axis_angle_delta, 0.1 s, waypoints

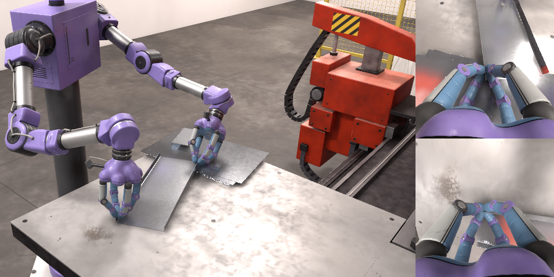R 560 -594 21, 2 -22 -97, 67 72 -15, 3, tips 0 -13 177, 12 -1 177, -1 9 176, -10 0 179. L 705 -214 34, -9 -76 -64, -71 -40 58, 4, tips 0 13 178, 10 -1 177, -1 -11 177, -10 3 176. Camera 1132 -1671 898, -23 86 -45, 96 28 4

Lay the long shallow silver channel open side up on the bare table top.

right position: 0.0 -0.1 0.1; rotation: -0.87 0.32 -0.38 0.2; gripper: 0.0; thumb: -0.1 1.5 -1.0; index: -2.0 1.3 -1.3; middle: -0.5 -3.0 -2.3; ring: 3.8 0.0 -3.2
left position: -0.1 0.1 0.0; rotation: -0.56 0.80 -0.21 0.8; gripper: 0.0; thumb: 0.0 0.1 0.0; index: -0.1 0.0 0.0; middle: 0.0 0.1 0.0; ring: 0.1 0.0 0.0
